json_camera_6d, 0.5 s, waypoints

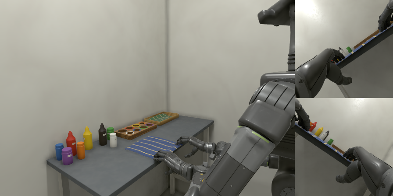R 205 305 1058, -67 56 48, -55 -82 18, 71, tips 14 4 124, 21 90 126, 4 90 125, -13 90 121, -28 92 108. L 77 334 900, -54 52 66, 44 84 -31, 71, tips 15 -4 125, 21 -90 126, 4 -90 125, -12 -90 122, -27 -89 109. Base. Camera 448, -3 -99 -16
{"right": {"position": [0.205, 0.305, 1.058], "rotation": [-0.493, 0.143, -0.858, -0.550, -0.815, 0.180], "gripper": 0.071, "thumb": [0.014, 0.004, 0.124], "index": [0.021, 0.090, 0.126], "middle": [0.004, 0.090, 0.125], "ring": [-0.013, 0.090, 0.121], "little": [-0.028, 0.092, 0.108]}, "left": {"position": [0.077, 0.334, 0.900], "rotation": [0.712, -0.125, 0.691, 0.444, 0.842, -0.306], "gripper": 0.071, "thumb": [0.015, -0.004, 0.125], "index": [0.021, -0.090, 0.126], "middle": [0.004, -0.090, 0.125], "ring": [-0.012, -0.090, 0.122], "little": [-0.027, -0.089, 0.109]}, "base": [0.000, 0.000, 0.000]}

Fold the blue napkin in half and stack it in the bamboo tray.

{"right": {"position": [0.211, 0.310, 1.054], "rotation": [-0.494, 0.143, -0.858, -0.558, -0.808, 0.186], "gripper": 0.055, "thumb": [0.015, 0.005, 0.124], "index": [0.021, 0.083, 0.126], "middle": [0.005, 0.082, 0.125], "ring": [-0.013, 0.089, 0.121], "little": [-0.028, 0.092, 0.109]}, "left": {"position": [0.084, 0.339, 0.895], "rotation": [0.714, -0.123, 0.689, 0.449, 0.836, -0.316], "gripper": 0.056, "thumb": [0.015, -0.004, 0.125], "index": [0.021, -0.082, 0.125], "middle": [0.004, -0.081, 0.124], "ring": [-0.012, -0.090, 0.122], "little": [-0.028, -0.092, 0.108]}, "base": [0.000, 0.000, 0.000]}
